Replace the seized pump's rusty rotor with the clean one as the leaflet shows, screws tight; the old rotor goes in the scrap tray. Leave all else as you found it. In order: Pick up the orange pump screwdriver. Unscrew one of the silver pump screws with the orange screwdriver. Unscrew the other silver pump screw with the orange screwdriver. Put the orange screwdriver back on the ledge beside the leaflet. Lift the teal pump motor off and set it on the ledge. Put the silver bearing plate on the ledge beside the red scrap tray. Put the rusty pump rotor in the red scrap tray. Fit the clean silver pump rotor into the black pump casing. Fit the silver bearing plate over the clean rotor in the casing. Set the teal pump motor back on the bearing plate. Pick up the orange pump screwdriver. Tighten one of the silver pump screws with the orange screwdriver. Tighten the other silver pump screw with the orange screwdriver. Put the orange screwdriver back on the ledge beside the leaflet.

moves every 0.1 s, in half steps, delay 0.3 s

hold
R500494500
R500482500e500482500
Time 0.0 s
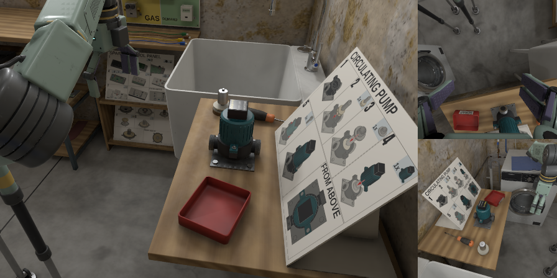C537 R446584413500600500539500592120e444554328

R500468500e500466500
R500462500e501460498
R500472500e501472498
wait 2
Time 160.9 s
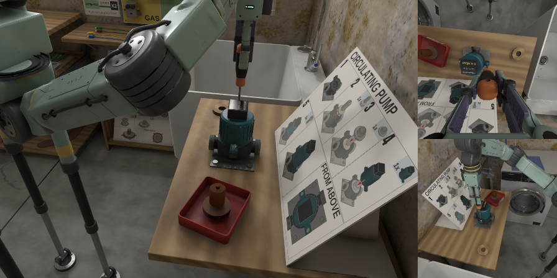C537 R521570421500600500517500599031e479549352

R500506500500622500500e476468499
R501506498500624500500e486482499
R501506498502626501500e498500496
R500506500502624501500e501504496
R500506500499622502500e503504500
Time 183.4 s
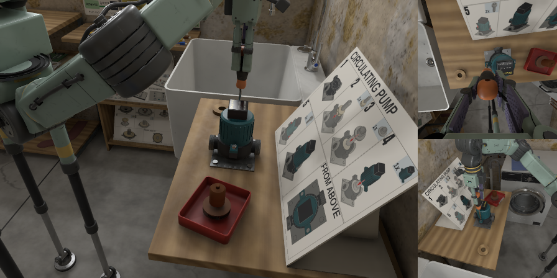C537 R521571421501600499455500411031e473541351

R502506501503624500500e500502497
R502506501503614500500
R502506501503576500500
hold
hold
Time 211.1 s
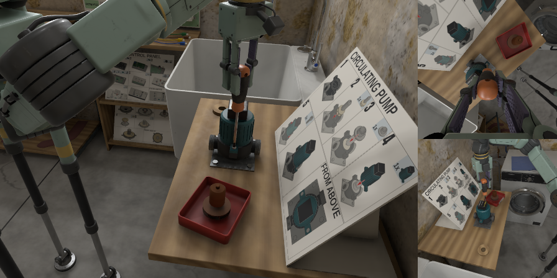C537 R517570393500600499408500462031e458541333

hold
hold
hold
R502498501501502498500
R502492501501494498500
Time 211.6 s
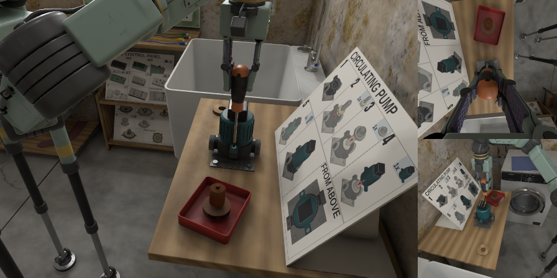C537 R517570393500600499403500525031e457539333

R500490500501454498500
R500494497501408498500
R500500497500384500500e535550495
R503502500499382502500
R502500501499378502500
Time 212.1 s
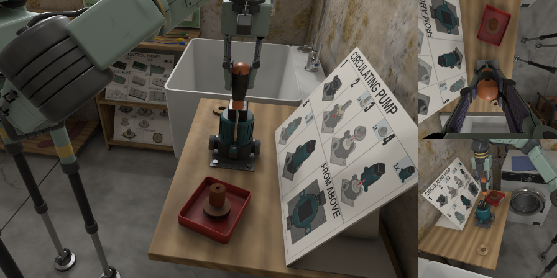C537 R517569393501600500400501493031e459542332

R502498501500380500500e516516502
R502500501500380500500e503502500
R502500501500378500500e497494500
R502500501500376500500e500500500
R500500500500378500500e500502500
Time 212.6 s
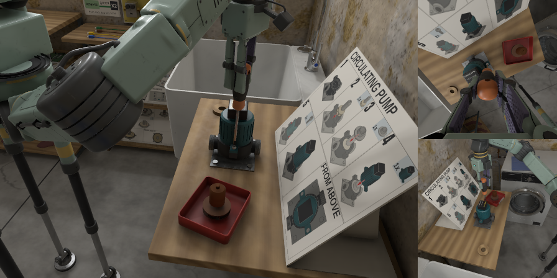C537 R517569393500600500468500405031e465550332

R499500502501378498500e500502500
R500500503500380500500e500500500
R500498503500380500500e502498501
R499500502500380500500e500500500
R499500502500380500500e498502499
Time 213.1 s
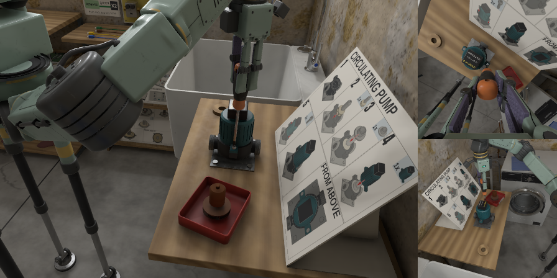C537 R517569393500600500562500421031e465550332

R499500502500380500500e500500500
R499498502500378500500e500498500
R497500500500378500500e498500499
R498500499500380500500e498500499
R498500499500380500500e498500499
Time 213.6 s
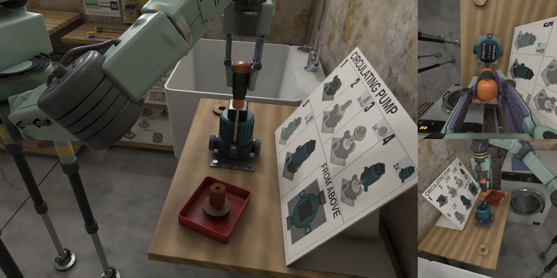C537 R517569394500600500599500517031e465550333

R498498499500380500500e498500499
R498500499500384500500e498500499
R498508499500426500500
R500514500500480500500
R502510501500542500500
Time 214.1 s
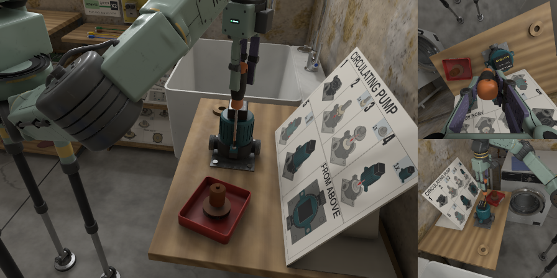C537 R517569393500600500525500597031e465550332

R502506501500592500500e474464500
R502506501500618500500
R503506500500622500500
R503506500499622502500e482476504
R503506500499622502500e496494502
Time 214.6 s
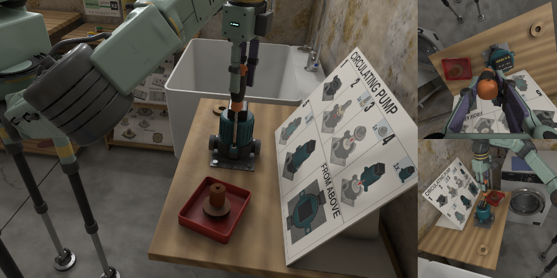C537 R517570394500600500568500574031e461545332

R501506498500624500500e497498500
R501506498500624500500e500502497
R501506498500624500500e502506497
R501506498500624503500e497496500
R501506498500622503500e497498500
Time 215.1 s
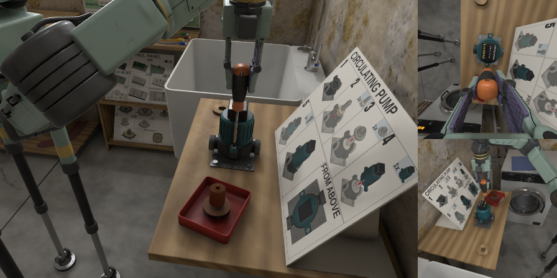C537 R517570393501600500597499476031e458541332

R498506499500624500500e501504498
R497506500499622502500e501502498
R500506500500626503500e501502498
R500506500502622501500e504506498
R499506502502622501500e501504498
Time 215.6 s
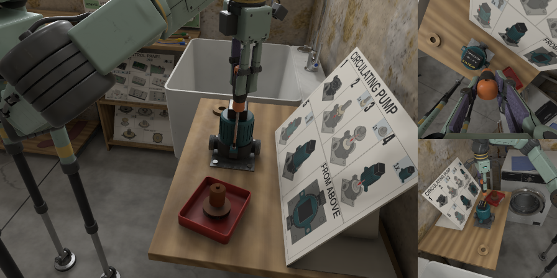C537 R517570393501600500523499403031e458541332

R499506502502622501500e498502499
R499506502502622501500e502506497
R500506503502624501500e504508498
R500506503502626501500e498500499
R500506503503624500500e498500499
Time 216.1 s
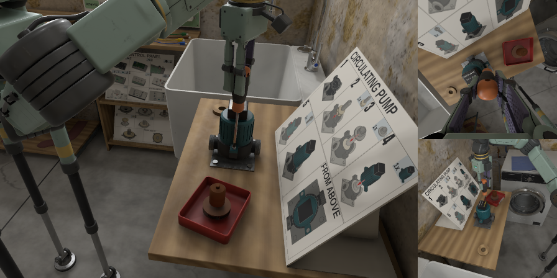C537 R517570393501600499426500433031e458541332

R502506501503614500500e494496498
R502506501503574500500
hold
R502506501501506498500
hold
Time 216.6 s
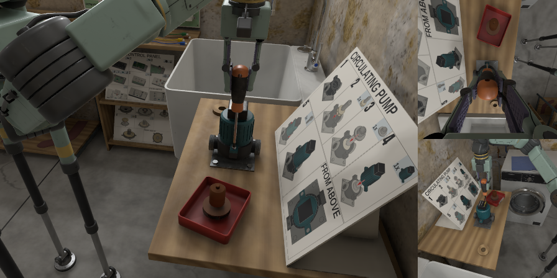C537 R517570393500600500403500525031e457540333

hold
R502498501
R502492501500494500500
R501490498500454500500
R500494497501408498500
R500500497500382500500e537552491
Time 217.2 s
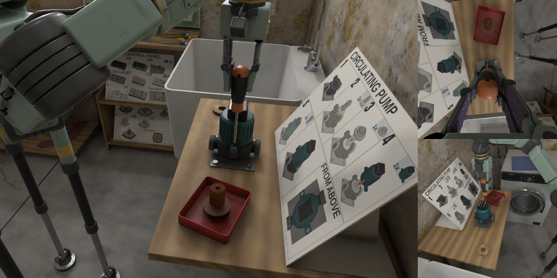C537 R517570393500600500403500524031e457539333

R501500498500380500500
R502500501500380500500e529536502
R502500501500380500500e513516503
R502500501500378500500e506506502
R502500501500378500500e503498502
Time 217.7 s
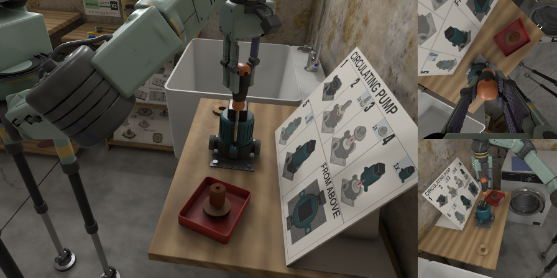C537 R517569393500600500432501427031e464550332

R502500501500378500500e502498501
R500500503498380499500e500498503
R500500503500382500500e500500503
R500500503500378500500e500500500
R499498502500380500500e500498500
